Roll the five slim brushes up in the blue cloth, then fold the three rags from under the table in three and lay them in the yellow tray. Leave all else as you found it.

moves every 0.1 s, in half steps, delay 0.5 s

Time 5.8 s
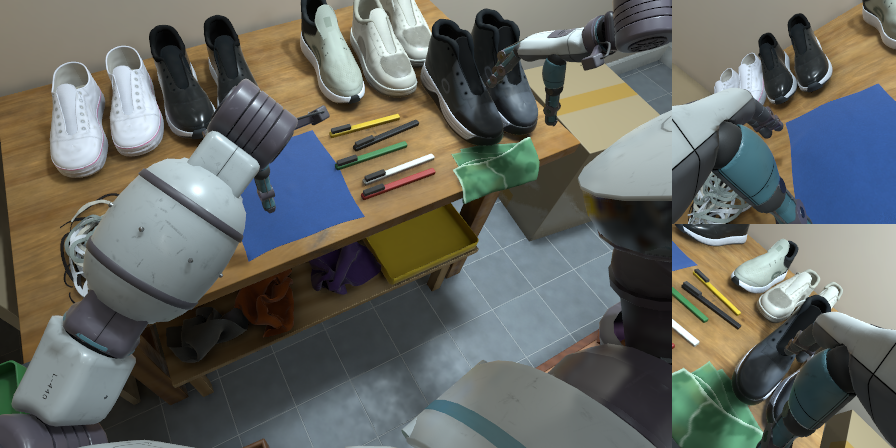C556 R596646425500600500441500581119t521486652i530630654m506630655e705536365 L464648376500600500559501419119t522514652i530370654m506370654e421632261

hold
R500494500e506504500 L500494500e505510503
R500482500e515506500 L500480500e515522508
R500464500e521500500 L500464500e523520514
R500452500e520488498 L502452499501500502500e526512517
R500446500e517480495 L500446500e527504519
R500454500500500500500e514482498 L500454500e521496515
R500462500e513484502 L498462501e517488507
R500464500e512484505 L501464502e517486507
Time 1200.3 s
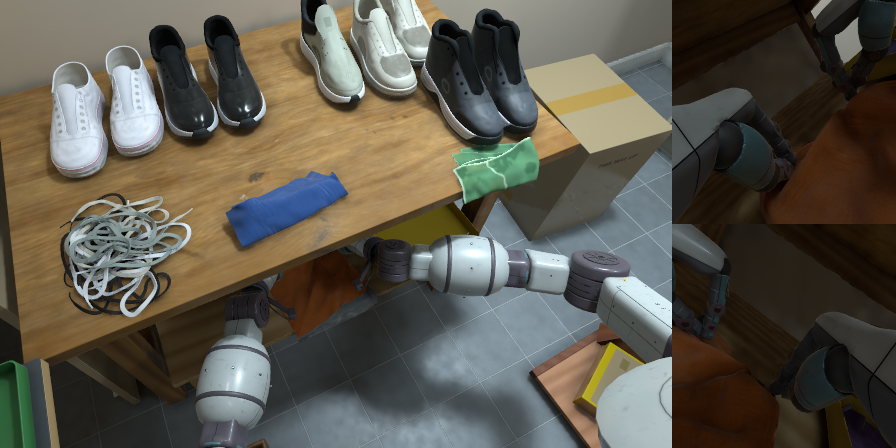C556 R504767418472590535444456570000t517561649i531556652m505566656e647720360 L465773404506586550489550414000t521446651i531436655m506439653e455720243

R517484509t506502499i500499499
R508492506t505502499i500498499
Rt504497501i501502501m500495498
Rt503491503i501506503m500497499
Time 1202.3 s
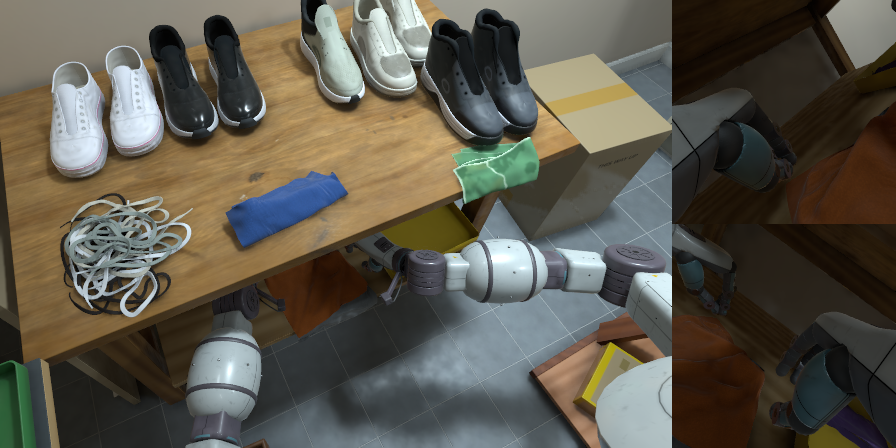C556 R521758399478593529445464575036t519530653i531586655m505586655e664716361 L457766409505584554491555417000t521447652i531436655m506440653e454717246

R499504484
hold
hold
R500500500
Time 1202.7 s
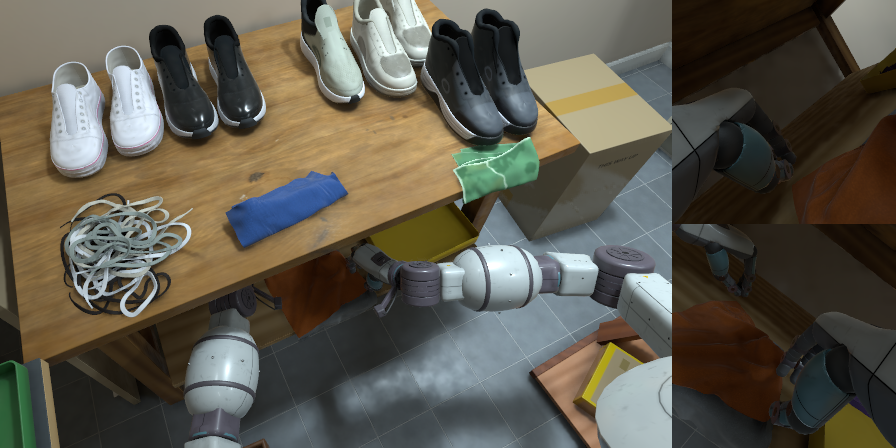C556 R522761384490598515446482582035t520530653i530586655m505586655e658717361 L455766410505583556492556417000t520450652i530435655m506437654e454717247

Lt501499500
hold
L503506503i500502500
L508518506
L511526507
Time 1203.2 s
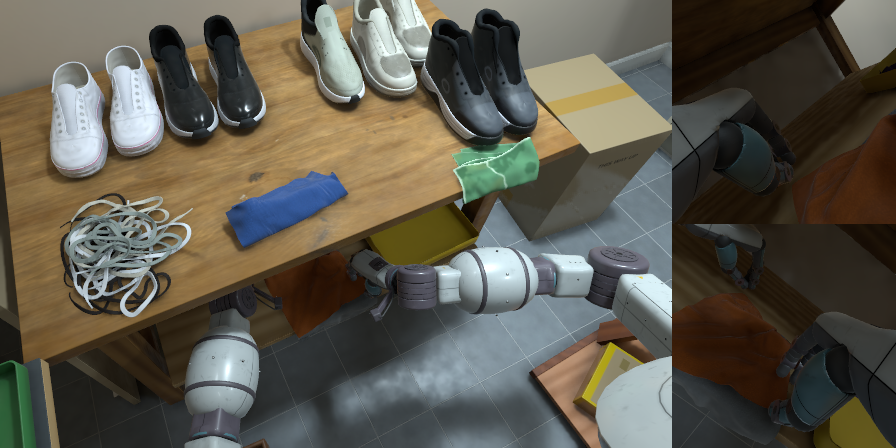C556 R522762382492599512447486583034t521531654i530585655m505585655e656718361 L455766410505583556492556417000t520450652i530435654m506437654e454717247

L508528506
L505524503
L502520501e506504505
L499512502t502498500i499502499
L497506503t502496499i499506498m500502499
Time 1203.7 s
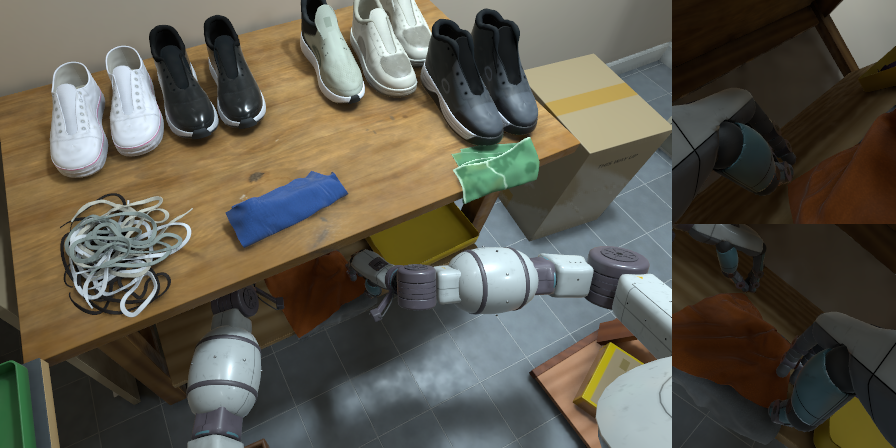C556 R522762382492599512447486583034t521531654i530585655m505585655e656718361 L457768411506583555492556417000t520450652i530436655m506436654e455718248

L493506504t502489497i499511496m501504498
L486506508t503484495i499515495m501506498
L481504512m501505498
L479504513i499514494
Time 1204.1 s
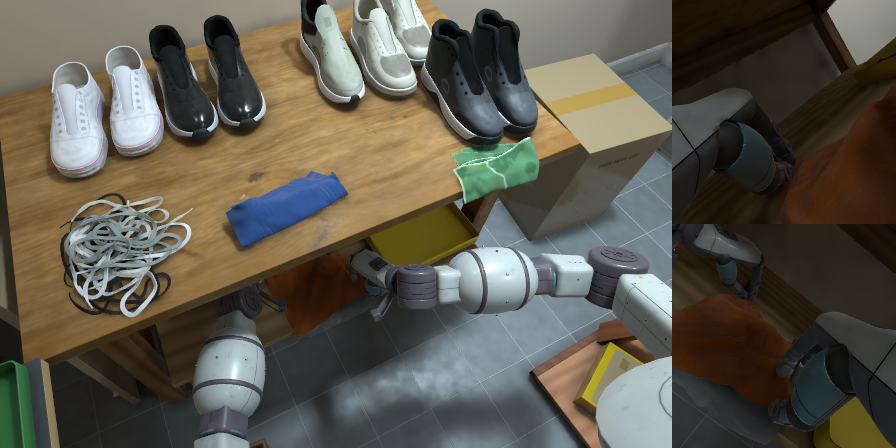C556 R522762382492599512447486583034t521531654i530585655m505585655e656718361 L457773412505583556492556418000t520449652i530436655m505436654e457720250

L479504515i499515494m500505498
L477504513t503485494
L477504513
L479504513
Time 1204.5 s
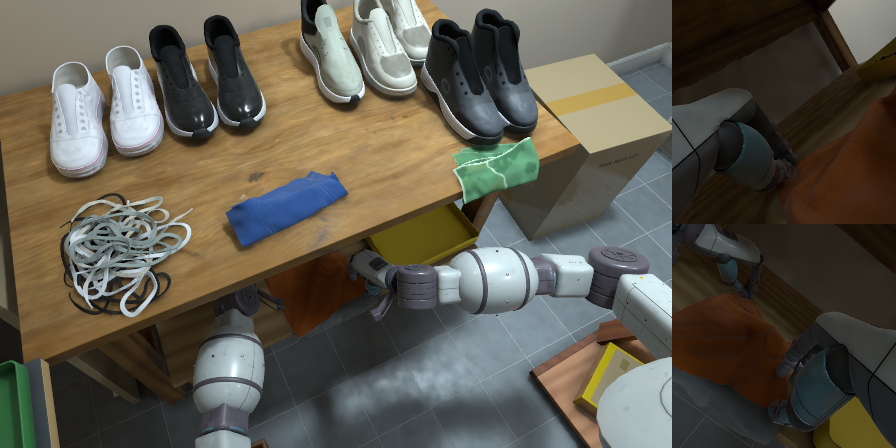C556 R522762382492599512447486583034t521531654i530585655m505585655e656718361 L455773413506583556492556417000t520447652i530436655m506438654e459721252

L481504512i500515494
L484504511
L490504507
L493504504
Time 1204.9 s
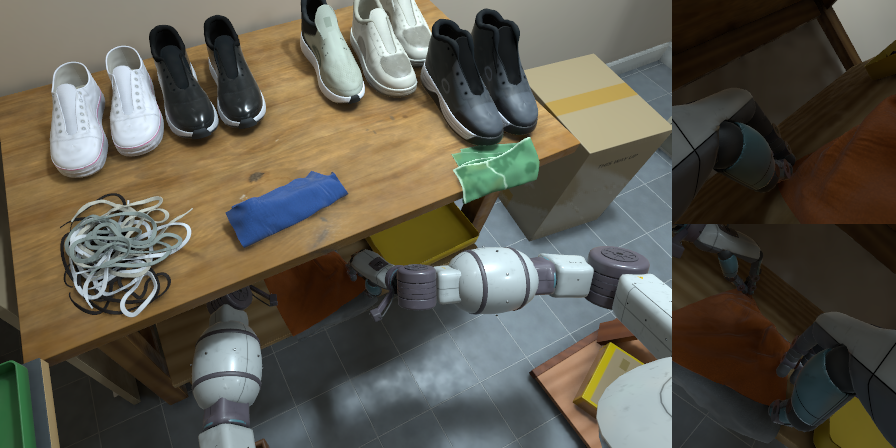C556 R522762382492599512447486583034t521531654i530585655m505585655e656718361 L451773416506583556492556417000t520447652i529436655m506439654e461722254

hold
hold
hold
hold
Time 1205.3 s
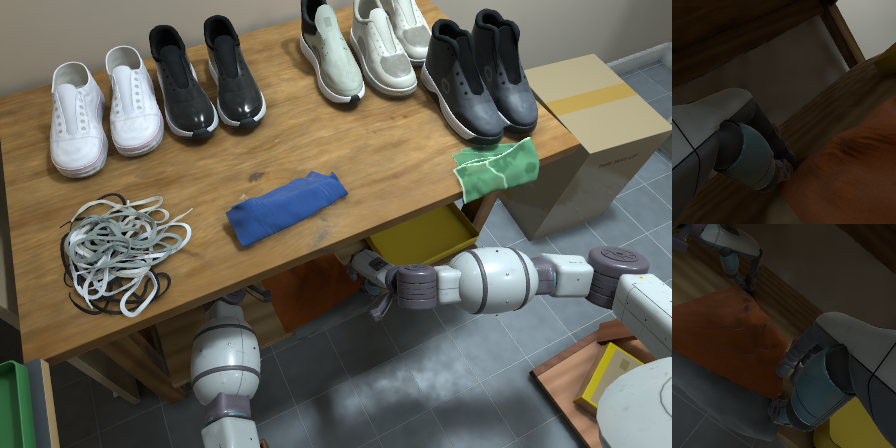C556 R522762382492599512447486583034t521531654i530585655m505585655e656718361 L448773418506583556492556417000t520447652i530437655m506439654e463723258

R500502500t501497500i500502500m500502500 L498492501t503490497i500509496m500500499
R499504498501500502500t501494500i500506500m500506500 L498478499t502512502i500484503m500485502e481482493
R501506496503500503500t500491500i500509500m500509500 L500462492t501535503i501468502m499462504e465470481
R503506495t500489500i500510500m500511500 L504458480500498500500t501544501i500458499m499458502e457462467
R503508495505500503500t500489500i500511500m500511500 L513464467500496500500i500469497m501474498e451456456
R501506496t500489500i500511500m500511500 L520474456498494501500m501486497e453456447
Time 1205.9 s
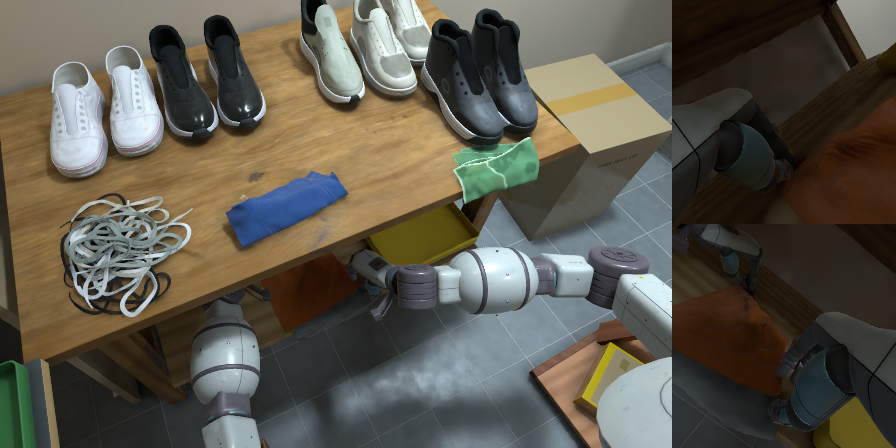C556 R522762382492599512447486583034t521531654i530585655m505585655e656718361 L447773419505583556492556417000t520447652i530436655m506439654e464723259

R501508496503500503500t500489500i500511500m500511500 L526480453e467476445
R501508496503500503500t500490500i500509500m500509500 L528482454499496498500t500502500e492510444
R503510495505500503500 L527488452498496499500e510534443
R503508495 L525488451498494499500e516542443
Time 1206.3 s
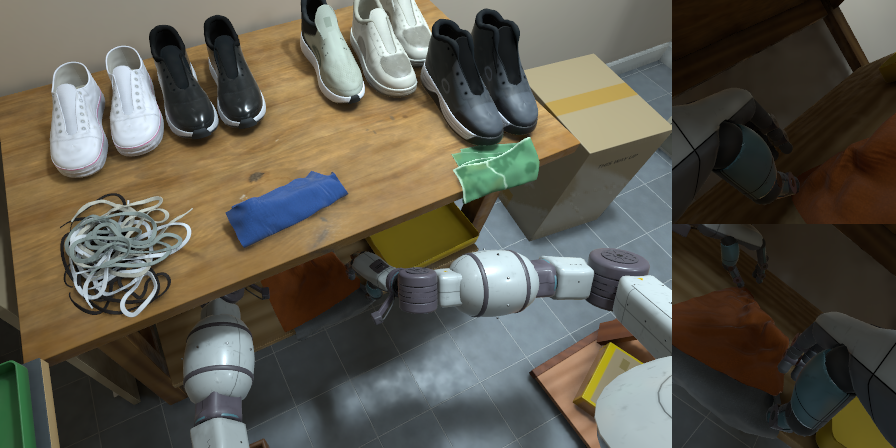C556 R522763381491599513447484583052t521522654i530594655m505594655e657719360 L447766417505583556493556417049t521476655i531408657m505405658e457718255

R501506496505500503500 L525490451496494499500e519540446
R501508496 L526496453494494500500
R501508496505500503500 L526498455492494500500
R501508498 L526502453491494498500
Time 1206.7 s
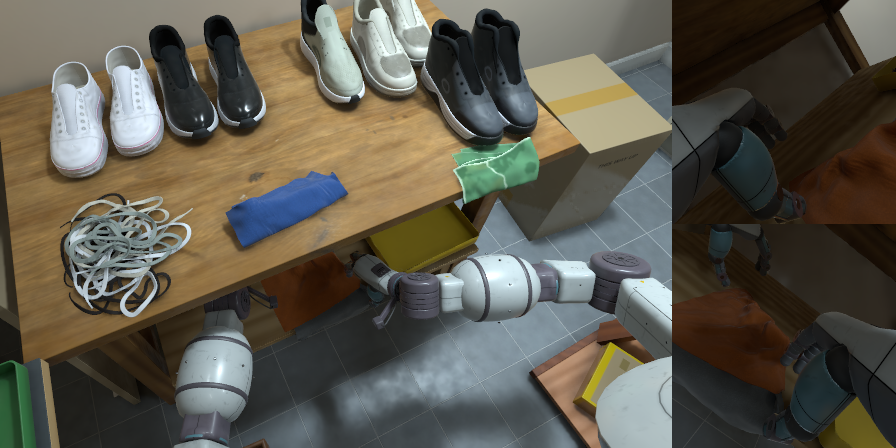C556 R522765381489598517447480583081t521507654i530609655m505609655e659721358 L453761406502584555496555417080t521492653i530392654m506392655e452716241

R501508496503500503500 L526502453491494498500
R501508496505500503500 L525502451490494501500
R501508498505500503500 L526502453490494501500
R501506498503500503500 L526504453491492498500
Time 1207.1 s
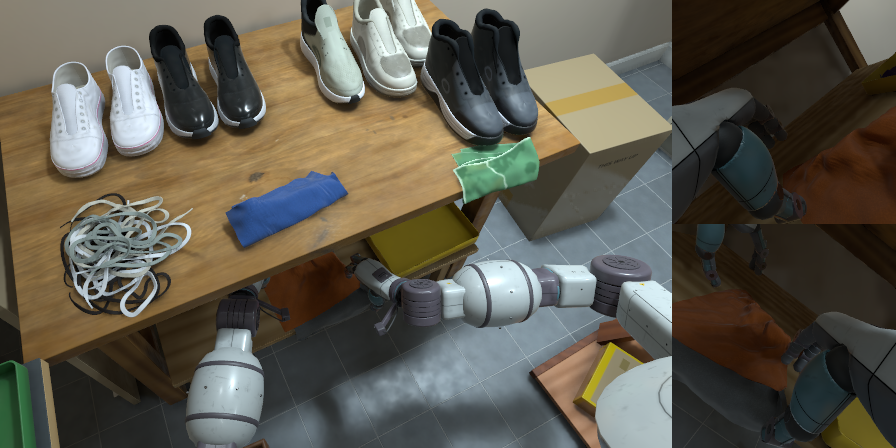C556 R523766380487597520448477582084t521506654i530610655m505610655e660722357 L458760395500586552500552414080t521492653i530391654m506392655e456724230

R501508498502500501500 L527504452491492498500
R499508498 L527504452489494499500
R500508500 L528506454490494501500
R500508500 L531510455491494498500
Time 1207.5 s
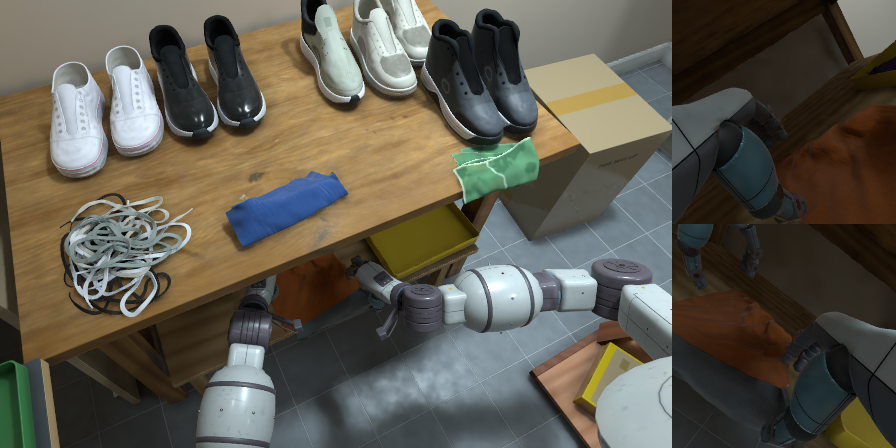C556 R523768379486596522448473581084t521506654i530610655m505610655e660723356 L462760386498588547504547412080t521492653i530391654m506392655e458727223

R498508501e499498502 L534514459491494498500
R497508503 L532516461491494498500
R497508503 L535520462492494500500
R499508502 L533522463494494500500e514510477
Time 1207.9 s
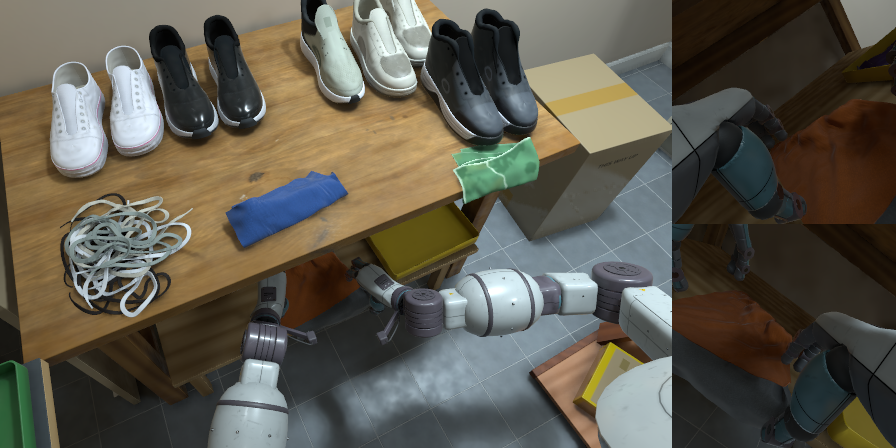C556 R523769379485596524448471581084t521506654i530610655m505610655e661724355 L467761375496591541509541409080t521492653i530391654m506392655e461730215

R499506502 L530528468493496498500e515510481
R497506503 L522534477493496498500e519514486
R497506503 L512534492e515514495
R499506502 L503526503
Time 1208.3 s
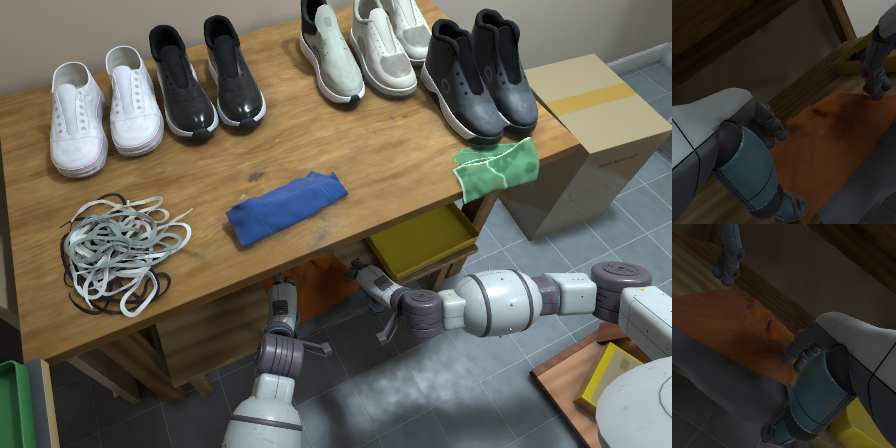C556 R523771379485596524448471581084t521506654i530610655m505610655e661724355 L474764366495594535513535407080t521492653i530391654m506392655e464733209

L499514504
hold
hold
hold
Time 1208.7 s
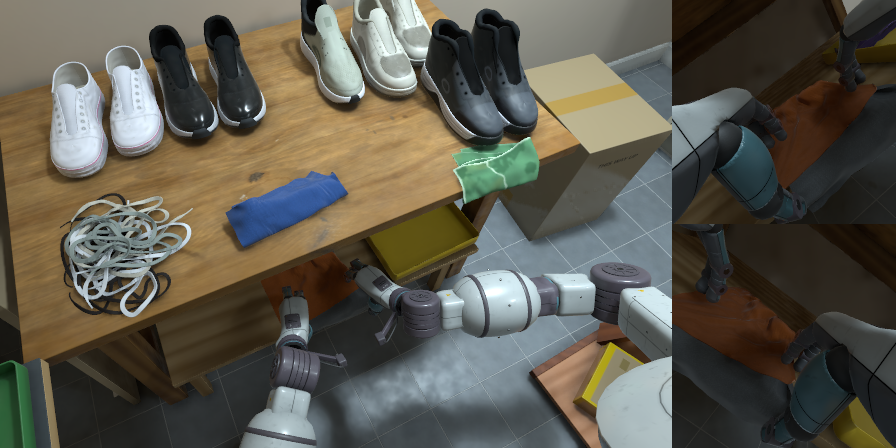C556 R522772380485596524448471581084t521506654i530610655m505610655e660725355 L480770359495595530517531406080t521492653i530391654m506392655e468736205

hold
hold
R500498500
hold
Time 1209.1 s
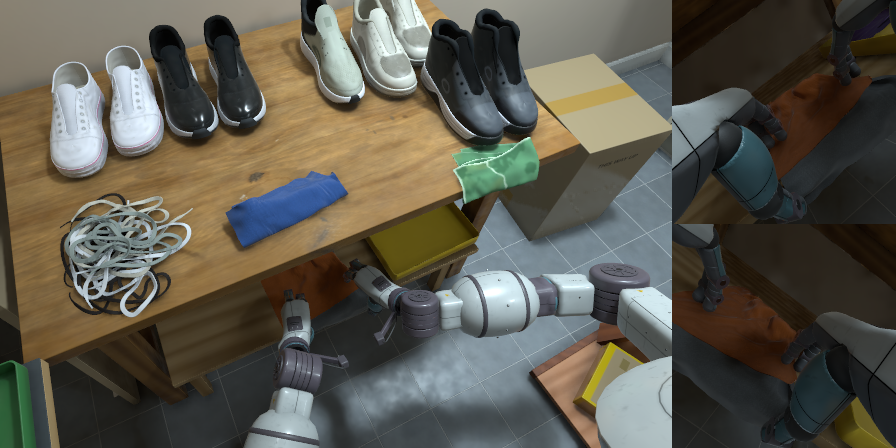C556 R522773380485596524448471581084t521506654i530610655m505610655e660725354 L480773359495595529518530406080t521492653i530391654m506392655e469738205

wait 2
R500506500 L502506501500498500500
R499512498 L505512503500494500500
R497516497 L509514502498492501500
R497514497498500499500 L509512502498492501500
R498512499 L504510501
R500512500 L501510502
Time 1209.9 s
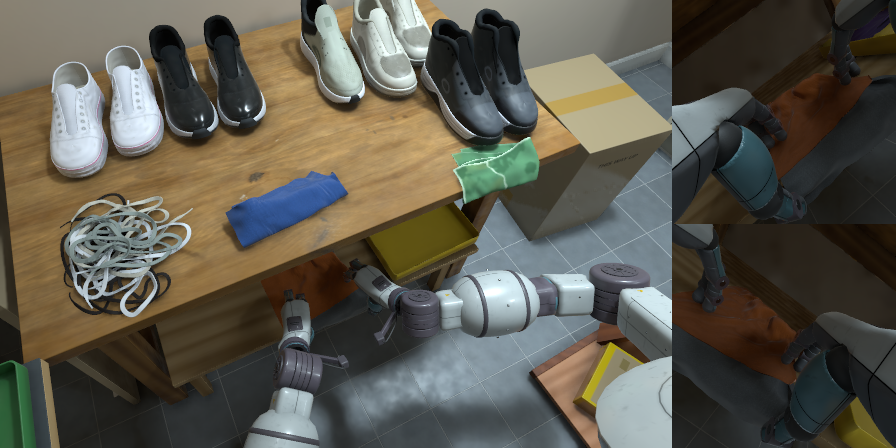C556 R522773380485596524448471581084t521506654i530610655m505610655e660725354 L480773359494595529518530406080t521492653i530391654m506392655e469738205

hold
L500504500
Ri499499500
R500504500i499499499m501499500 L500502500
